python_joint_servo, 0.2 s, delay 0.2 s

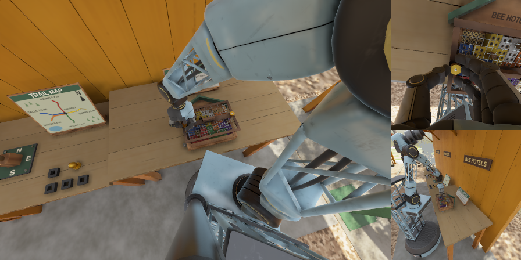R joints -69 10 -7 132 -3 39 115, 276 388 143, 4 -4 -100, 64 -77 6, 21, tips 0 -23 175, 30 6 176, 0 21 178, -30 6 177. Torso joints 451. Base. Camera -4 224 759, 39 14 -91, 34 -94 0
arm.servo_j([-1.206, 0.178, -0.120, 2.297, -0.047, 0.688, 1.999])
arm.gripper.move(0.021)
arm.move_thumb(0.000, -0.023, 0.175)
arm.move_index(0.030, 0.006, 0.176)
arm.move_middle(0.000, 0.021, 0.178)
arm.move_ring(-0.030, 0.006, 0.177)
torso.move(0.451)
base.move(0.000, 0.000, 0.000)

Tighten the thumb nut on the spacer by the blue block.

arm.servo_j([-1.235, 0.185, -0.162, 2.289, -0.018, 0.707, 2.300])
arm.gripper.move(0.006)
arm.move_thumb(0.000, 0.001, 0.164)
arm.move_index(0.030, -0.003, 0.173)
arm.move_middle(0.000, 0.005, 0.172)
arm.move_ring(-0.030, -0.004, 0.172)
